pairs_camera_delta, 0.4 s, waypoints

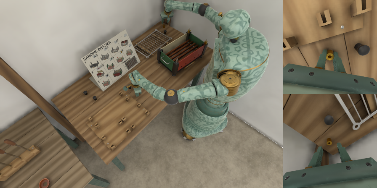R 229 -697 1623, -4 29 95, -96 25 -12, 44. L -34 -4 1290, 3 52 85, -28 -81 51, 21. Base. Camera 1912, -4 -52 -85

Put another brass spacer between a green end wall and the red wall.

R: position x=+0 y=+0 z=+0 | L: position x=+9 y=-13 z=-12 rotation rx=-0.1 ry=-0.3 rz=-0.7 grip=-21 | base forward=+0 left=+0 turn_left=+0.0
